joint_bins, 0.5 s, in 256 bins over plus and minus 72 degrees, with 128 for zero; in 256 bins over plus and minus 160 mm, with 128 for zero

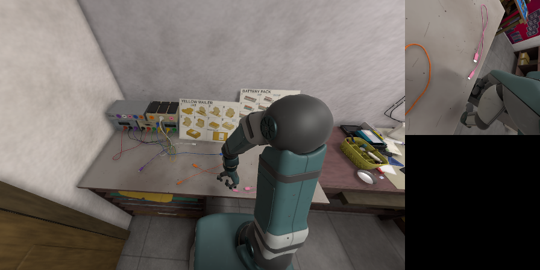R joints -13 17 139 43 118, 313 81 62, -11 52 -85, -38 -81 -44, 14, tips 18 26 106, 17 68 108, 7 43 74. Torso joints 625. Base. Camera 19 176 757, 68 3 -74, 4 -100 0

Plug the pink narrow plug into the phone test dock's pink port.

138 142 119 145 181 38 128 128 128 128 128 128 128 128 128 128 128 128 128
